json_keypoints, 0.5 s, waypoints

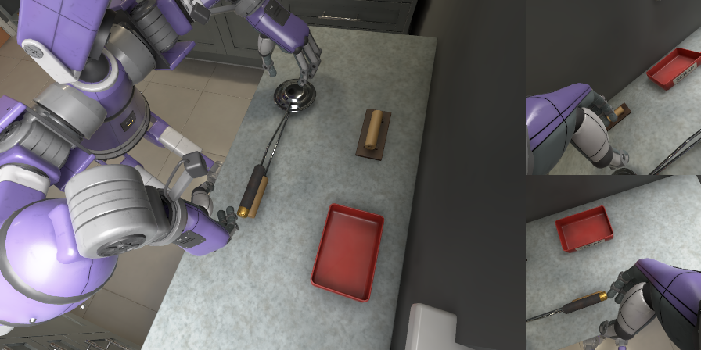R 497 -102 195, -46 58 -67, 62 -34 -71, 37, tips 15 21 125, 24 73 126, 6 73 126, -10 40 66. L 470 183 204, 0 0 -100, -99 -11 0, 49, tips 15 -15 124, 21 -79 126, 4 -79 125, -12 -80 122. Base. Camera 714 -174 633, -35 30 -89, 84 52 -16
{"right": {"points": [552.0, -171.6, 275.3, 479.4, -92.0, 215.2, 514.8, -111.2, 174.3], "thumb": [14.9, 20.7, 124.8], "index": [23.8, 73.1, 125.7], "middle": [6.5, 73.0, 125.8], "ring": [-9.9, 40.1, 66.3]}, "left": {"points": [469.8, 182.9, 323.6, 435.5, 179.3, 203.6, 504.2, 186.9, 203.6], "thumb": [15.1, -14.7, 124.3], "index": [20.9, -78.7, 125.5], "middle": [4.1, -79.0, 125.3], "ring": [-12.4, -80.2, 121.6]}, "base": [0.0, 0.0, 0.000]}

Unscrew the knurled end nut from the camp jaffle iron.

{"right": {"points": [555.1, -226.4, 181.4, 500.0, -116.5, 171.3, 511.2, -130.9, 116.9], "thumb": [15.1, 20.7, 124.9], "index": [23.7, 73.3, 125.8], "middle": [6.4, 73.1, 125.8], "ring": [-9.9, 40.6, 65.9]}, "left": {"points": [480.7, 62.8, 302.3, 446.6, 57.3, 182.3, 514.7, 69.0, 182.3], "thumb": [15.3, -14.6, 124.4], "index": [20.9, -78.9, 125.6], "middle": [4.1, -78.9, 125.3], "ring": [-12.4, -79.9, 121.6]}, "base": [0.1, 0.0, 0.000]}
